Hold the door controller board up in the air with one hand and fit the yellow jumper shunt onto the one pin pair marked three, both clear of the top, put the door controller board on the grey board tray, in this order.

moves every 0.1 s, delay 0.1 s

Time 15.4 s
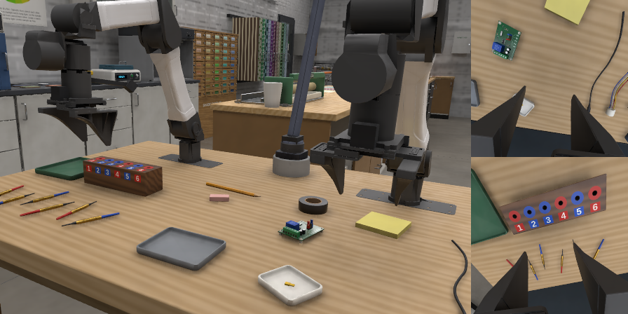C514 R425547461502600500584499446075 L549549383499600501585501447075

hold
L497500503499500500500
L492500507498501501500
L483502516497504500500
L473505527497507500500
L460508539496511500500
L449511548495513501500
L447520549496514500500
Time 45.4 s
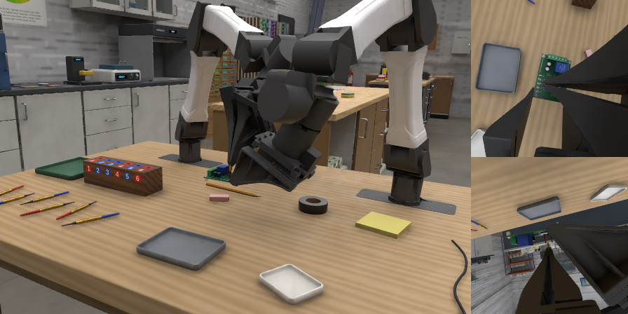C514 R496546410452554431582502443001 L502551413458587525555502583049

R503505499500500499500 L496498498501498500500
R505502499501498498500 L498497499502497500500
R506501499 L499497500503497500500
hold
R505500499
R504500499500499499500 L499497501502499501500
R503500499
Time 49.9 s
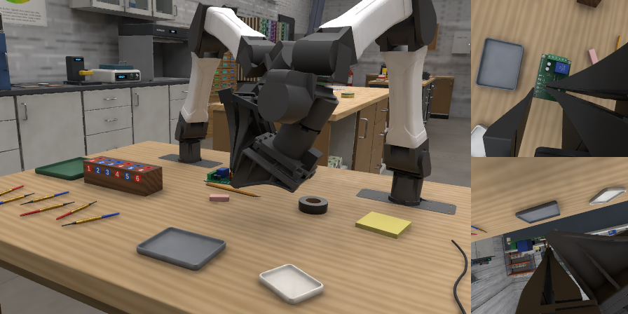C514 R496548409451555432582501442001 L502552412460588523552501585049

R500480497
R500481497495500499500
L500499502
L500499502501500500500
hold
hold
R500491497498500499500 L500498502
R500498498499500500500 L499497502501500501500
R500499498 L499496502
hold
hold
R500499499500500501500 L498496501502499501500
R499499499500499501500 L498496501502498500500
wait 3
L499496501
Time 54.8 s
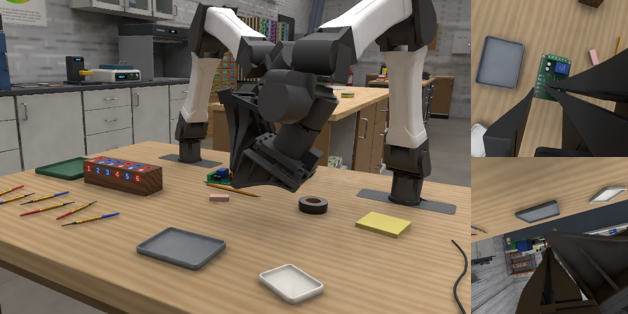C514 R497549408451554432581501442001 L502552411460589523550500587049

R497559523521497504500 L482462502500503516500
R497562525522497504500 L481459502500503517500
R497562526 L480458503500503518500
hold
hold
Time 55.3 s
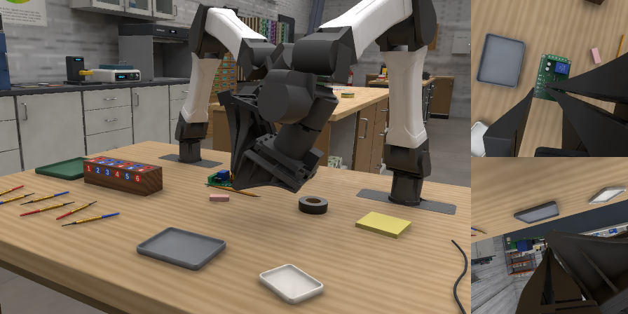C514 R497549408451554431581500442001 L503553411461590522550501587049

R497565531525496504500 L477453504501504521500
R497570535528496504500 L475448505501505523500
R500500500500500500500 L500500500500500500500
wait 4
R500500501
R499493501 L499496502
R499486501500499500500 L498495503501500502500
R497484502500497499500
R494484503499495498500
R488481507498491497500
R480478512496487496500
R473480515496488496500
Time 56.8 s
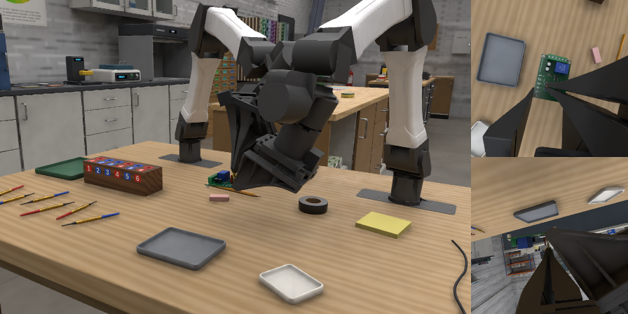C514 R496547409453554430583500444001 L503553411461590522550501587049

R469482515496489497500
R476485509
R484488505
R492492502
hold
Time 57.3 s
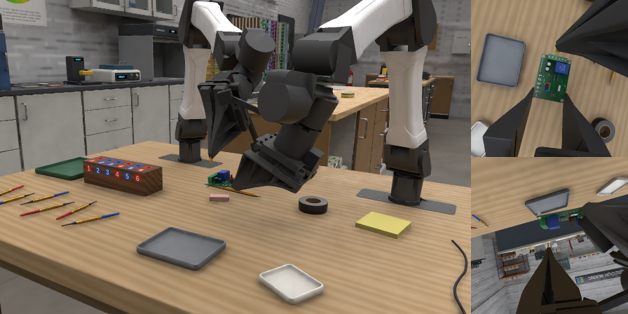C514 R486544414460554426587497450000 L503553411461589522550501587049

hold
hold
R502499498499500500500
R504503496501502501500
R509505494
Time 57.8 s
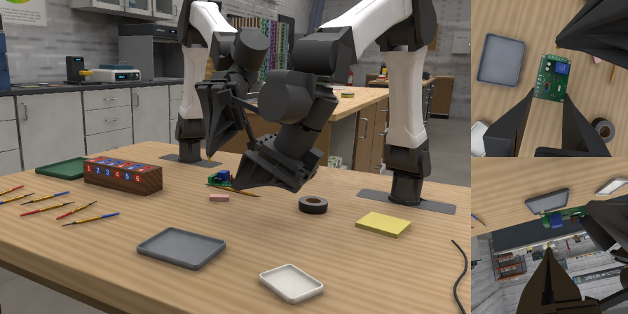C514 R486543414461554425588497452000 L503553411461589522550501587049

R514507492501503501500
R518508488
R524508487500503501500
R525507487
R524505486499503501500
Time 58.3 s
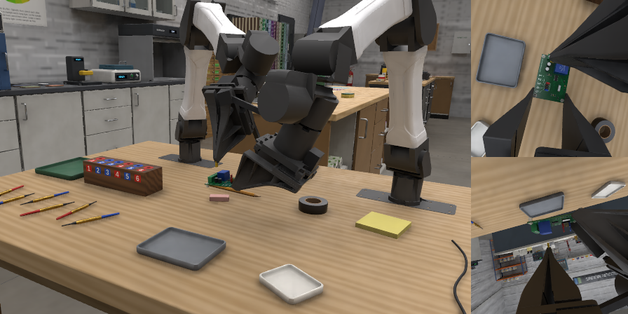C514 R492545411461554426588497452000 L503553411461589522550501587049

R521503486497503500500
R517502487495503500500
R510508493497503500500
R504514498499503501500
R502514499
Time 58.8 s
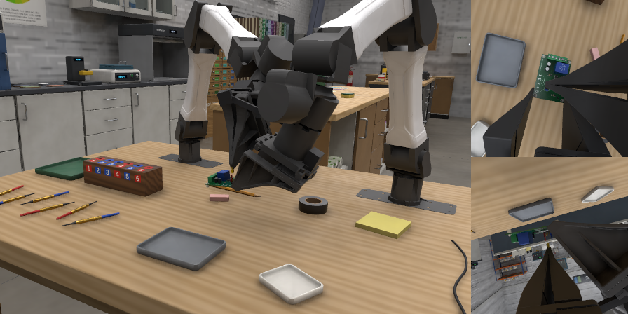C514 R497547408460553425587496451000 L503553411461589522550501587049

hold
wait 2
R501506501500501500500 L498490502500499503500
R502502501500501498500 L497485502500499504500
R502501501
hold
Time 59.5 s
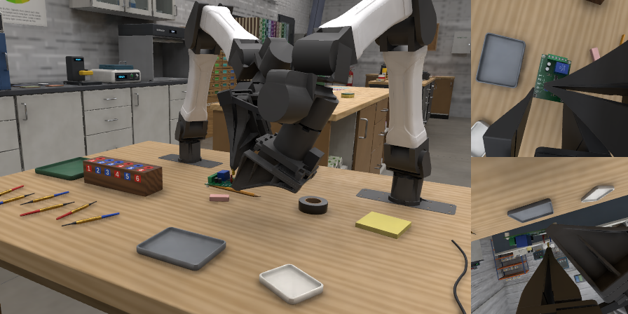C514 R497547408460552425586495450000 L503553411461589522550501587049

R501501501500501499500 L497487502
L498490502500500503500
hold
R501502501501500500500
hold
hold
R500502501501499501500 L497493502501499502500
R499502501501499502500 L497495502502498501500
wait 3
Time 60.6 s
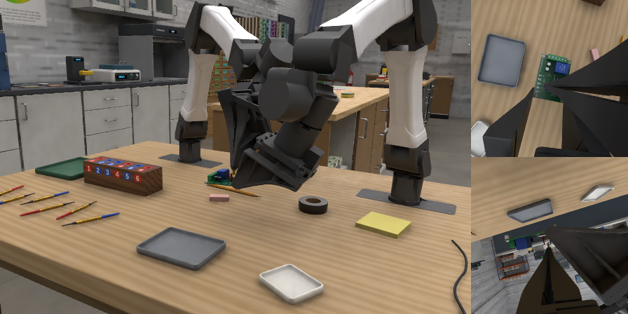C514 R497547408460552425586495450000 L502552411461589522549501587049

R500501500
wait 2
R500508500502500501500 L498495502501500502500
R499514500503500502500
R499517500
R499518500504500502500
R499520501 L497494502
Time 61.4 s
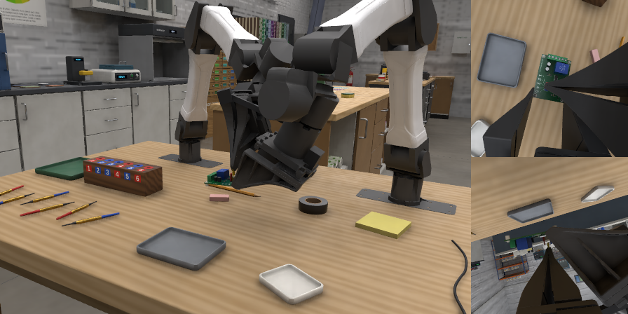C514 R497548408459553425586496450000 L502552411461589522548500587049

R500520502505499502500 L496493503501501503500
R500522504506499502500 L495491502
R500526505507499503500 L493488502501501505500
R500531508509499503500 L492485502500501506500
R499536510511498504500 L490482501500501507500
R498543514513498504500 L488478501500502509500
R497549518516498505500 L486473502500502511500
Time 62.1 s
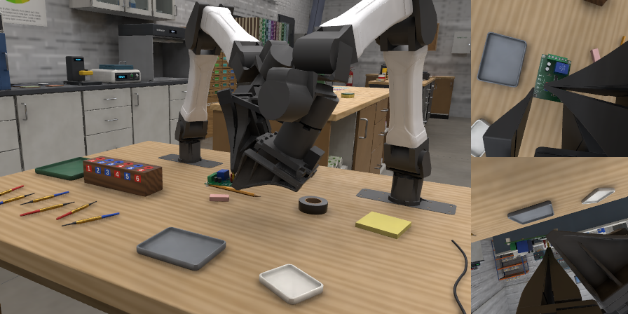C514 R497549407459553425586496450000 L503552411461590521548501588049

R496556522519497505500 L483468502500503514500
R496562526521497506500 L481463503500503516500
R495566529523497506500 L479459503500503517500
R495569532525497507500 L478455504500504519500
R494570532 L477455505
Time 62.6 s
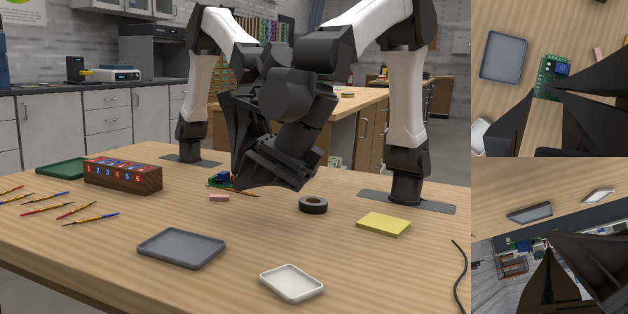C514 R498550407459552425587496450000 L503552410462590520548501588049

R494569533 L477454505
hold
R494568534526496506500
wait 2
R496535521515497503500 L481463504500503516500
R498507511505499501500 L485471502499502512500
R499494506500499500500 L489480502500501508500
R499487503498500500500 L493487501500501505500
R499484502497500499500 L495491502501501504500
R499483501497500499500 L497494502501500502500
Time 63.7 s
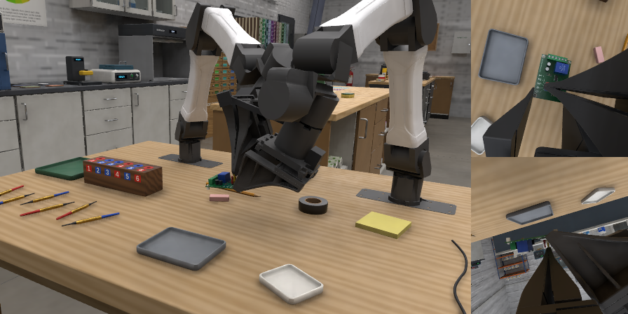C514 R498549407459552425586495449000 L503553410462590519548501588049

hold
R500486501497500499500 L498494501
hold
R500488501
hold
hold
R500494501499500500500
R500499501500500500500
R500500502
hold
hold
R499500502501499502500 L497495501501499502500
R499500501502498503500 L497495501502498501500
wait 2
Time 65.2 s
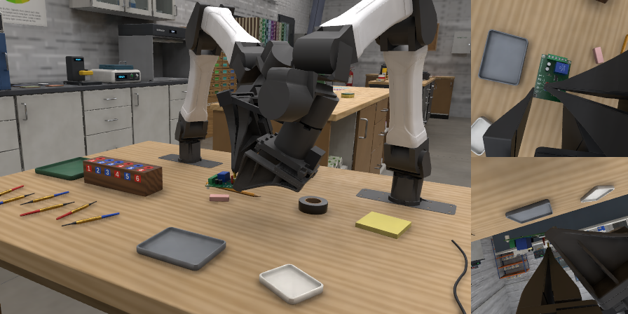C514 R497548407459551425586495450000 L503553410462590520547501588049

hold
R500500501501499501500 L498495502501500502500
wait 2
R500506501502500501500
R500511501503500502500
R500514501
R500515501
R500516500504500502500
R499516500
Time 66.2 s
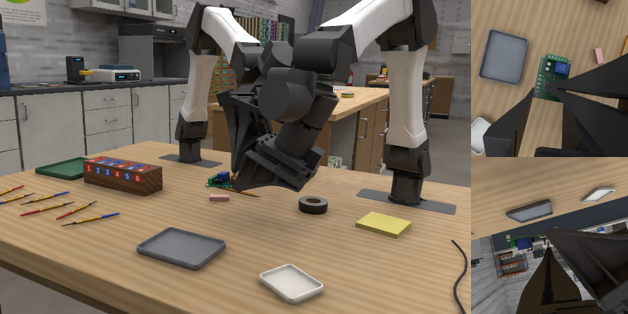C514 R497549407459551425587497450000 L503553410462590520547500588049

R499515501
R499516501
R499518502505500502500 L497494503
R499520503 L496492503501500503500
R500522503506499502500 L496491502
R500523503 L495490502
L495490502500500504500
R500522504
L495490502501501504500
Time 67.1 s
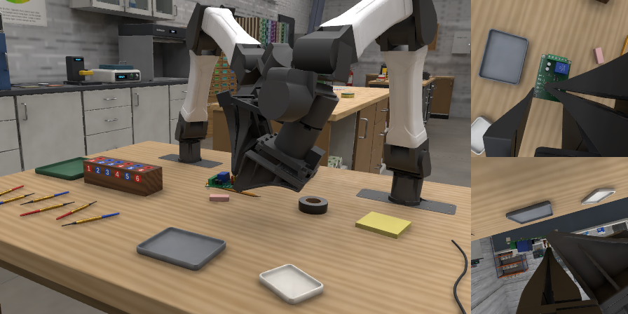C514 R497549406459551425587497450000 L503553410462591519547500588049

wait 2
R500510502504499502500 L496492503501501503500
R501500500502499501500 L497494503501500502500
R501494500500498500500
R501490499498497499500
R501490500497497499500
R501490501496496499500
R501490501495496498500
R502491502494496498500
R502490500494496498500
R502490499494496498500
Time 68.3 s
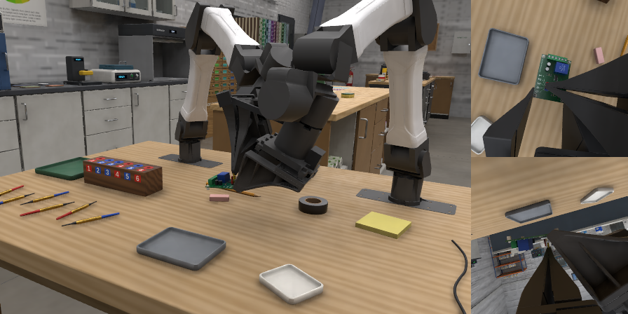C514 R497549407460550423587496452000 L503553410462591519547500588049

hold
hold
hold
hold
R501496500498500498500 L498494503500502502500
